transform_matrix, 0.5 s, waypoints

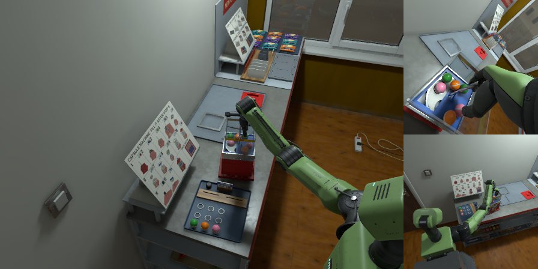R 509 -630 269, -17 11 -98, 22 -97 -14, 46, tips 15 16 124, 24 77 125, 6 77 125, -10 40 66. Base. Camera 335 426 1210, 26 -69 -67, -94 -34 -2
matrix: 0.962 0.215 -0.166 0.509 0.235 -0.966 0.109 -0.630 -0.137 -0.143 -0.980 0.269; gripper: 0.046; thumb: 0.015 0.016 0.124; index: 0.024 0.077 0.125; middle: 0.006 0.077 0.125; ring: -0.010 0.040 0.066
base: 0.000 0.000 0.000

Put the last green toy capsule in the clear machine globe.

matrix: 0.924 0.380 -0.034 0.568 0.382 -0.923 0.046 -0.590 -0.014 -0.056 -0.998 0.323; thumb: 0.014 0.017 0.124; middle: 0.007 0.078 0.125; ring: -0.010 0.041 0.066
base: 0.000 0.000 -0.001
